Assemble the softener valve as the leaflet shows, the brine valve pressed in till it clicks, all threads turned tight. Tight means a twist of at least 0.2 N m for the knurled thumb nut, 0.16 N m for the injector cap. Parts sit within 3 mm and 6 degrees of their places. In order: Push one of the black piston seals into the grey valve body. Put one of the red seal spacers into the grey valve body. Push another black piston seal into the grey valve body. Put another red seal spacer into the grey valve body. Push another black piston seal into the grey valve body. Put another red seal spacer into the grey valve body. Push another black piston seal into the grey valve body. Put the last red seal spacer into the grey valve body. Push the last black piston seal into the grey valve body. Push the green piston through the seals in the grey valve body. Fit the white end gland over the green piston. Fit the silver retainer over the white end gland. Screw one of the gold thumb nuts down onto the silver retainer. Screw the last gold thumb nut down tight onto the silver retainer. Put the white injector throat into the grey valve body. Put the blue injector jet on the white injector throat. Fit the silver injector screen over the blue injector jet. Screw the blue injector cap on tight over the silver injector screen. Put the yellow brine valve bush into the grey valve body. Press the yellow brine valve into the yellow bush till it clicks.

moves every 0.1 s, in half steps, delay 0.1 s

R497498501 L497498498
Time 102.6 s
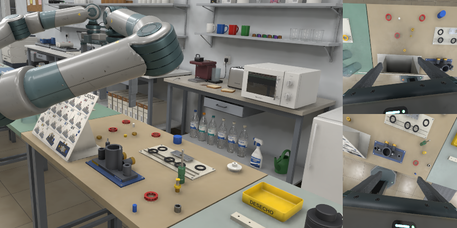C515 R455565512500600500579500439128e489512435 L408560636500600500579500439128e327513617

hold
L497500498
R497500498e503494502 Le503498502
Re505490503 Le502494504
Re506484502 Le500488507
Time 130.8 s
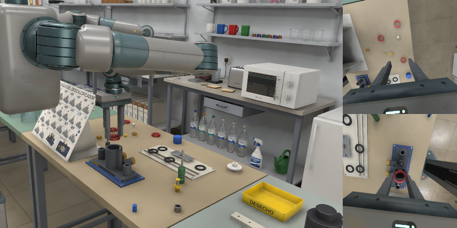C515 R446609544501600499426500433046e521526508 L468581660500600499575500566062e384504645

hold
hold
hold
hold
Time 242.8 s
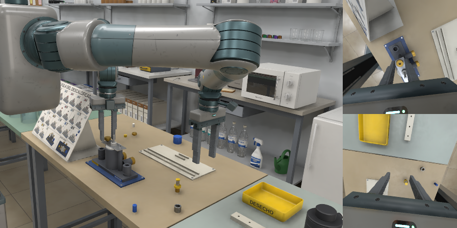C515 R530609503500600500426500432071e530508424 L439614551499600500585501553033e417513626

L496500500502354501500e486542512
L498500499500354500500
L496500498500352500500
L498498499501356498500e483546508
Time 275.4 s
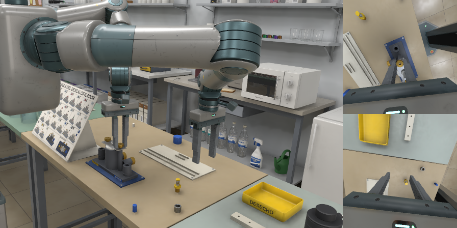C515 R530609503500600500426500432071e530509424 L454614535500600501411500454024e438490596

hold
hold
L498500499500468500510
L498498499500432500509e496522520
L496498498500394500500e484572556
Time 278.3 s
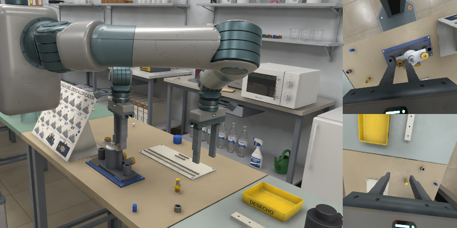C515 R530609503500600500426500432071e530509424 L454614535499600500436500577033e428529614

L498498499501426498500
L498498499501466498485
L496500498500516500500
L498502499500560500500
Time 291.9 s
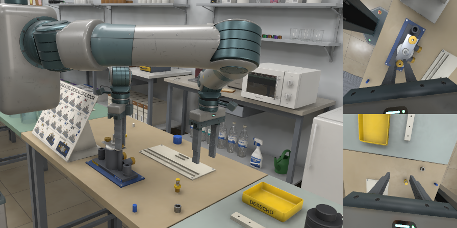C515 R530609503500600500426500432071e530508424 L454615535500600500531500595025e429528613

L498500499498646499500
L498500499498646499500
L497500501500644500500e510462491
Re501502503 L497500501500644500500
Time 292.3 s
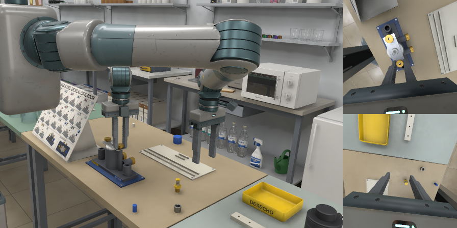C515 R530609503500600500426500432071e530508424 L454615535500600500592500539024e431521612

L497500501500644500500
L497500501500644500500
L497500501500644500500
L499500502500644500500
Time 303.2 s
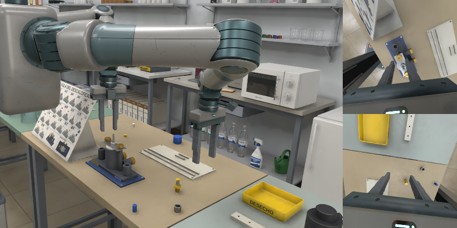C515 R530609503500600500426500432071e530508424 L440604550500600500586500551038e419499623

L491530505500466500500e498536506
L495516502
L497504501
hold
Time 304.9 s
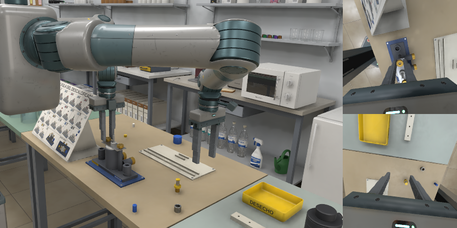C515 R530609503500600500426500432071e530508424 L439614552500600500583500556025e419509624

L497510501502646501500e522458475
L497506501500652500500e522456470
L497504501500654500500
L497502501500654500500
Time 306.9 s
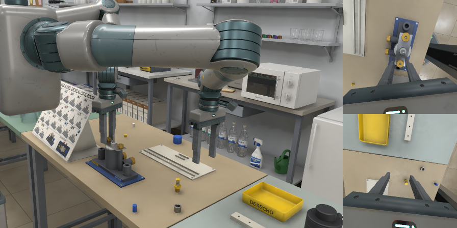C515 R530609503500600500426500432071e530508424 L439616552500600500453500412038e426492614

L497476501501498498500
L498454506501496498500
L499440523500484500500
L500444546500470500500
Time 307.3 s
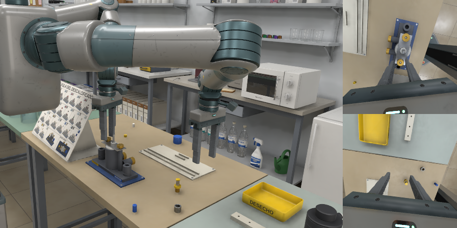C515 R530609503500600500426500432071e530508424 L439611552500600500454500411038e425489614

L503460580500450500500
L507478610500432500494e401512592
L507494629500420500500e392530599
L509500635500416500500e385548601
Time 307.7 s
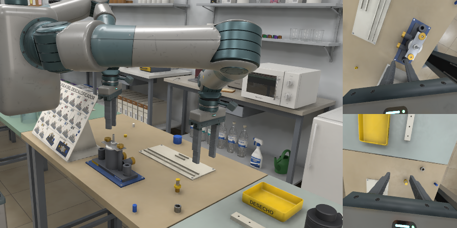C515 R530609502500600500426500432071e530508424 L441605566500600500483500401032e413483623

L509504637500416500500e390548583
L509506635500414500500
L509508635501414498500e406546555
L509508635503416499500e411548549
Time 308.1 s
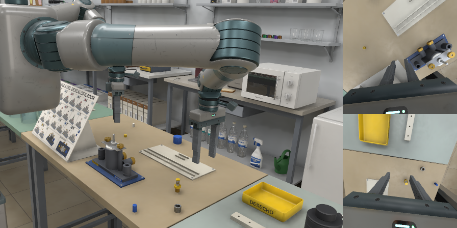C515 R530609503500600500426500432071e530508424 L443605589500600499533500406032e394491638

L508512634502416501500
L509514637502416501500
L509518635501416498500
L509518635503416499500
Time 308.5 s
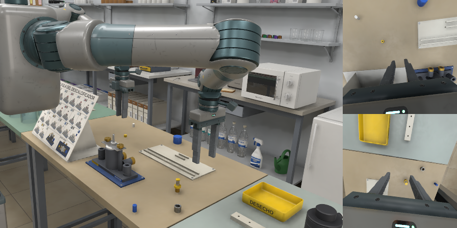C515 R530609503500600500426500432071e530508424 L445608612499600500574500433032e380498645

L508520632501416498500e471524511
L508522632503416499500e486524507
L510524633503418499500e491524505
L511528631503418499500e501530503
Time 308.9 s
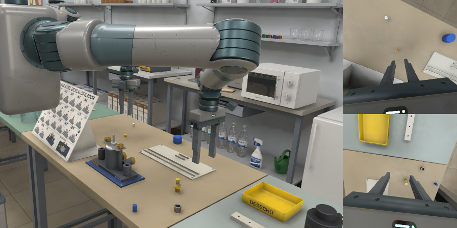C515 R530609503500600500426500432071e530508424 L447612635500600500597500477032e373502648

L511530631501418498500
L511530631501418498500
L509532630501418498500
L511536627503420499500
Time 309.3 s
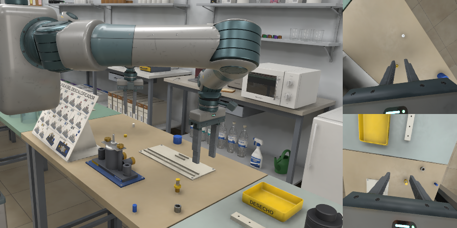C515 R530609503500600500426500432071e530508424 L449617658500600499597500526032e374508648

L507544614503428499500
L507552595503440499500
L505556565503460499500
L503554534503478499500
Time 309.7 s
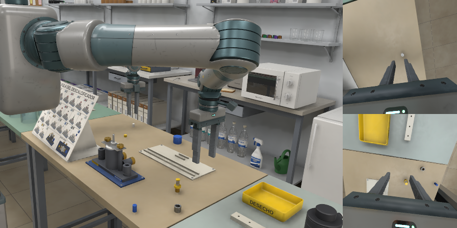C515 R530609503500600500426500432071e530508424 L450625677500600499578501563032e379517647

L501538513
hold
hold
hold
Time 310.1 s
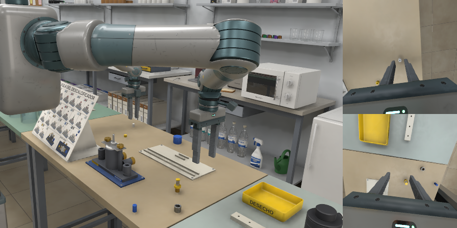C515 R530609503500600500426500432071e530508424 L451631680500600500574500567032e382524646

L499498497500500500500
hold
L499506497
L497522497
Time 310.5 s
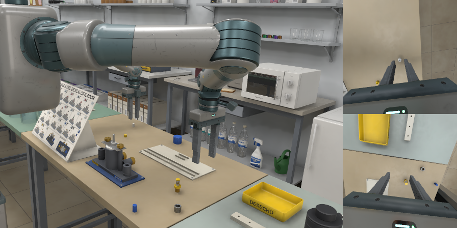C515 R530609503500600500426500432071e530508424 L451631680500600500574500567032e383524646

L497536497
L497542497
L499538497
L499530497
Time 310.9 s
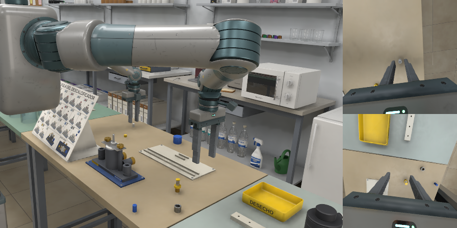C515 R530609503500600500426500432071e530508424 L451637679500600500574500567032e384528645

L498520499
hold
L498502499
hold
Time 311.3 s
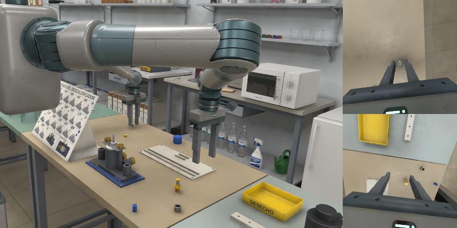C515 R530609503500600500426500432071e530508424 L451641679500600500574500567032e385531644

L496498498500500500476
hold
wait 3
L498498499500500500495
hold
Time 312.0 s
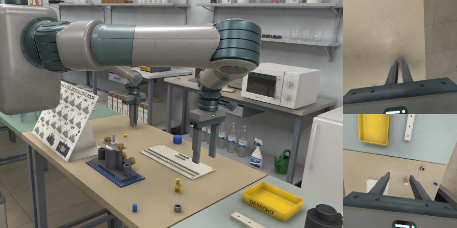C515 R530609503500600500426500432071e530508424 L451641679500600500574500567013e385531644

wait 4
L497498497
hold
hold
hold
L498472495
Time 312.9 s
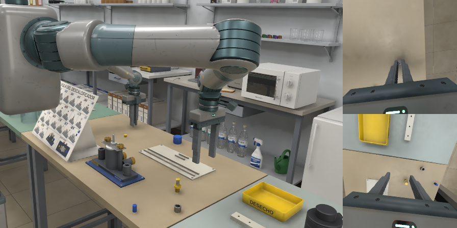C515 R530609503500600500426500432071e530508424 L451641679500600500574500567013e385531644

L497450486e497460507
L500432461
L502436429
L504446395e478448510
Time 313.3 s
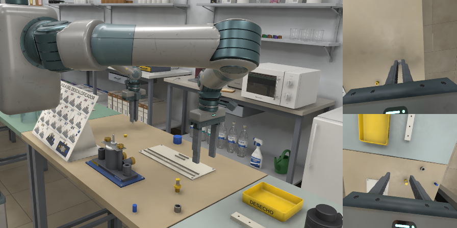C515 R530609503500600500426500432071e530508424 L451633676500600500574500567013e383525645

L506456374e482462507
L507462363e491470505
L507466362e505468498
L508468360
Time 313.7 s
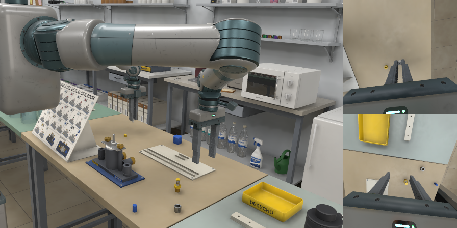C515 R530609503500600500426500432071e530508424 L453626655500600501574500567013e379516647

L509470358
L507470357
L507472357
L507472357
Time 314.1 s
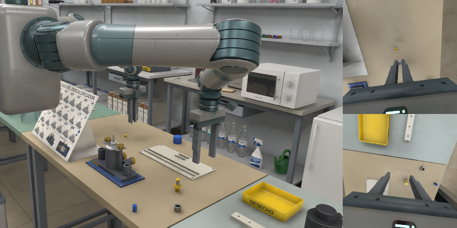C515 R530609503500600500426500432071e530508424 L455621631500600501574500567013e382509646

L508472360e559476473
L508472360
L508472360
L506472359
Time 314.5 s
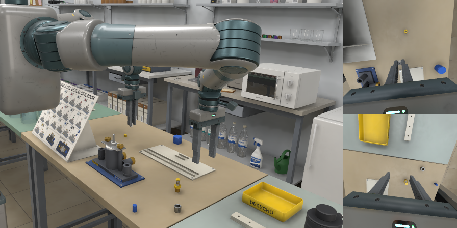C515 R530609503500600500426500432071e530508424 L456616607500600501574500567013e391505642

L506472359
L506472359e581482448
L506472359
L506472359
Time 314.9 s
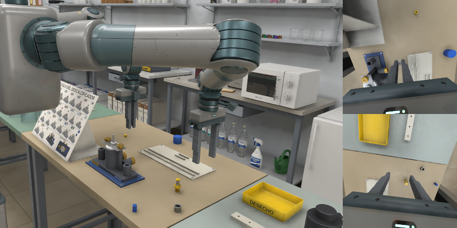C515 R530609503500600500426500432071e530508424 L458612583500600500574500567013e403502635

L506472359
L507472362
L507472362
L506474359e585494410
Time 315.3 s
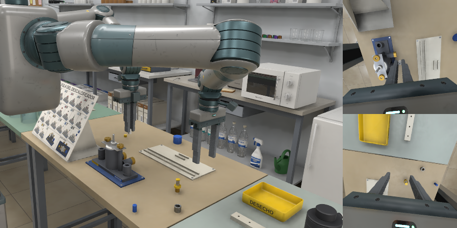C515 R530609503500600500426500432071e530508424 L460607559500600501574500567013e418499623

L506480359e582494405
L505494367
L505516382
L503552412
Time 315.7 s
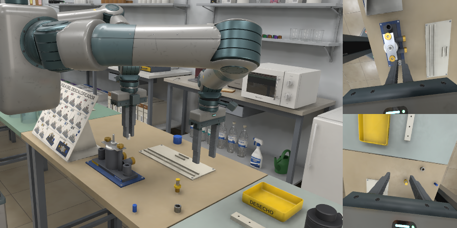C515 R530609502500600500426500432071e530508424 L462605536499600501574500567013e432498607

L501582446
L498590475
L497576492
L496546498
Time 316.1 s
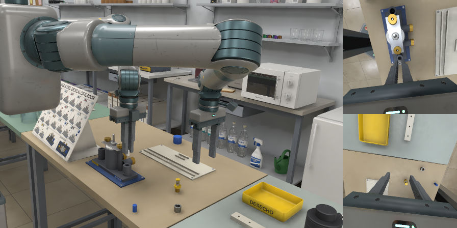C515 R530609503500600500426500432071e530508424 L462618526499600500574501567013e440508598

Le503512493
Re502504501
hold
hold
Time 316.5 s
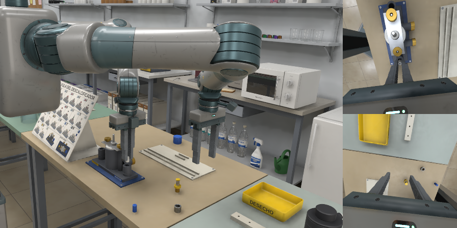C515 R530609503500600500426500432071e530509424 L462622526500600500574500567013e441512596

hold
L497500501
hold
hold
L497498501
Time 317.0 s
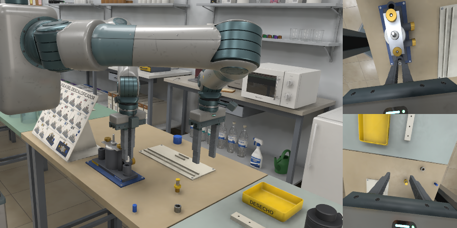C515 R530609503500600500426500432071e530508424 L462622526500600500574500567013e441511596

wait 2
L497514503
L497528503
L495538502
L496534500
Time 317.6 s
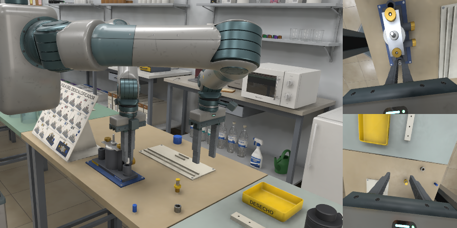C515 R530609503500600500426500432071e530508424 L462625527500600500574500567013e441513596

L497522501
hold
hold
hold
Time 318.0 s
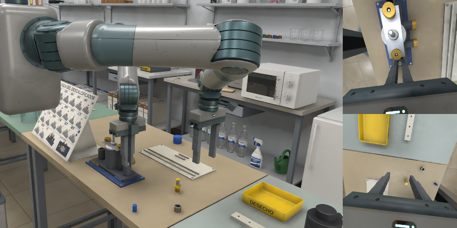C515 R530609503500600500426500432071e530508424 L462629527500600500574500567013e441516596

L497498501501500498511
hold
hold
L496498500500500500500
L496486500
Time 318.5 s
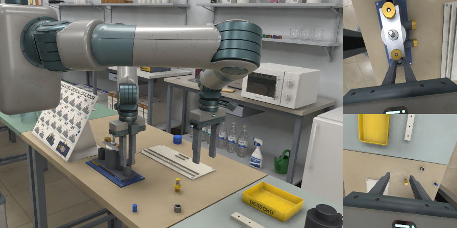C515 R530609503500600500426500432071e530508424 L462629527500600500574500567024e441516596

L496464500
L498430499
L498400499
L498378499
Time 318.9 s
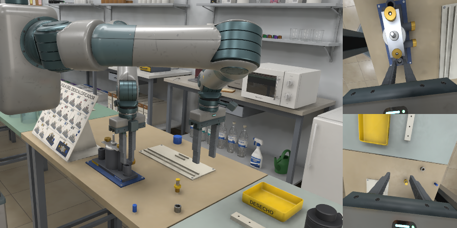C515 R530609503500600500426500432071e530508424 L462624527500600500574500567024e441513597

L496368500
L496366500
L496368500e475408509
L496382498
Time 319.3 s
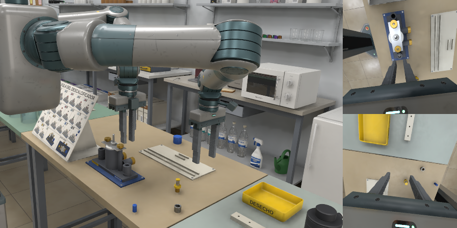C515 R530609503500600500426500432071e530508424 L462603527501600500574500567024e438498599

L498406499
L496438500
L497468501
hold
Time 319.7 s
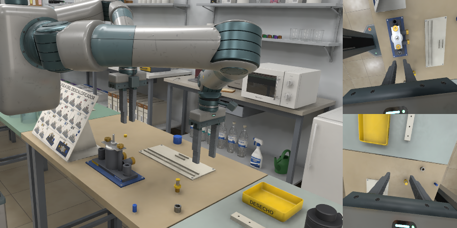C515 R530609503500600500426500432071e530509424 L462585527500600500574500567024e434486600

hold
hold
hold
L496498500 B500503500
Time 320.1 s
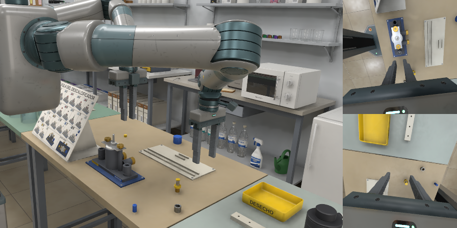C515 R530609503500600500426500432071e530509424 L462584527500600500574500567024e434485600

B499512500
B497525500
B495539500
B494550500
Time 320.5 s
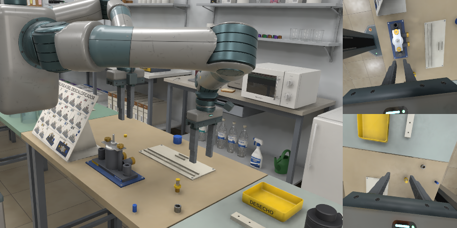C515 R526610506499600501426500432071e527509427 L458584530500600501574500567024e430485604

B494559500
B493564499
B493566499
B493565499
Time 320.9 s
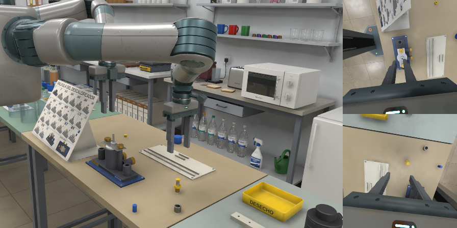C515 R506609523500600500426500432071e509508443 L438584548500600500574500567024e413485619

B493561500
B494554500
B495544500
B496532500
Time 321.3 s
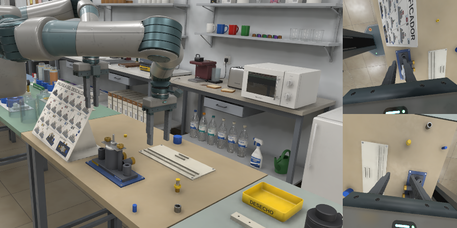C515 R488609539500600500426500432071e490509458 L420584564500600500574500567024e394485635

B497519500
hold
hold
hold
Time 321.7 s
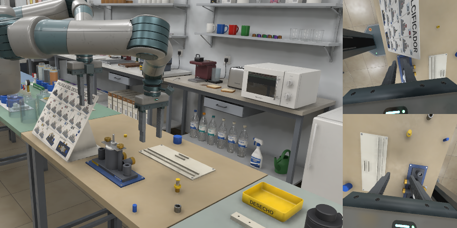C515 R483609544500600500426500433071e483509465 L415584568500600500574500567024e387485641

hold
hold
hold
hold
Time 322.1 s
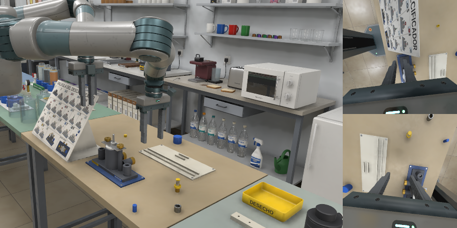C515 R483609543500600500426500433071e483509464 L416584567500600500574500567024e387485641

hold
hold
hold
hold
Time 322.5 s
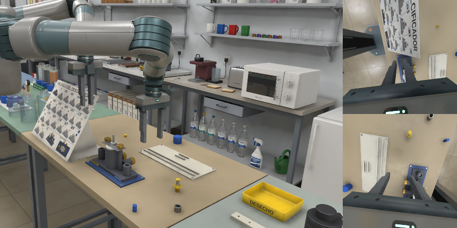C515 R483609543500600500426500433071e483509465 L416584568500600500574500567024e387485641

hold
hold
hold
R498496499e500506500 Le498506499
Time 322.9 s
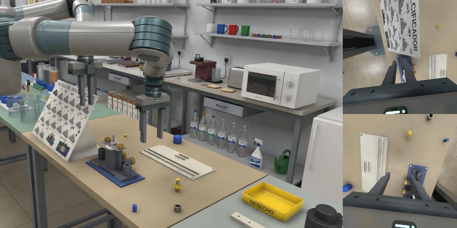C515 R483609543500600500426500433071e483509465 L415584568500600500574500567024e387485641

Re499512497 L498496499e496510500
Re498518495 Le493514501
Re498524495 Le492516503
Re496526494 Le490518502
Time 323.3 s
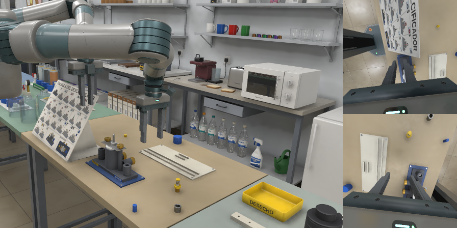C515 R483609543500600500426500433071e483510464 L416584568500600500574500567024e386486641

Re496530494 Le488522503
Re494532493 Le486524503
Re496534494 Le486526503
Re496534494 Le488524502
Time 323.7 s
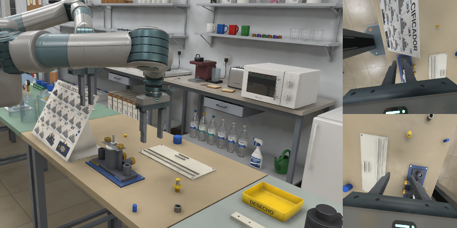C515 R483609543500600500426500433071e482515462 L416584568500600500574500567024e384489642

Re497532497 L496498498e488524502
Re497530497 Le491524501
Re498526499 L496500500e491522501
R497498501e498520499 L497500501e493518501
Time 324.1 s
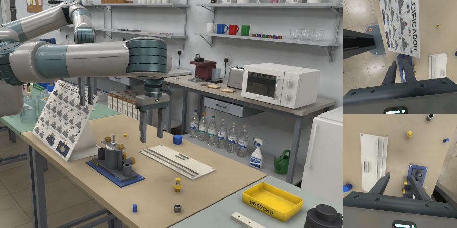C515 R483609543500600500426500433071e481520461 L415584567500600500574500567024e382493642

R496500500e499512502
Re500508500
hold
hold
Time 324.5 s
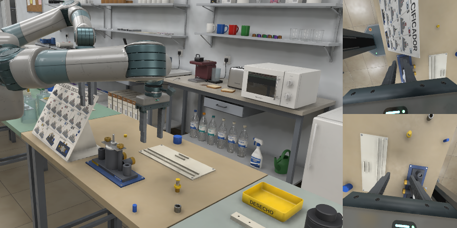C515 R483609543500600500426500433071e481523460 L416584568500600500574500567024e381495642

hold
R495498476 L497478507
R491498450498500499462 L501458518500500500508
R487500414 L507434540
R483502393 L512428559
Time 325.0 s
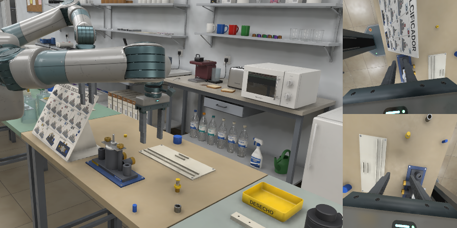C515 R483609540500600500426500433063e479524457 L416581569500600500574500567032e380493643

R482506375 L517438588
R481510372 L522458607
R482516370 L525480619
R481522372 L528496623
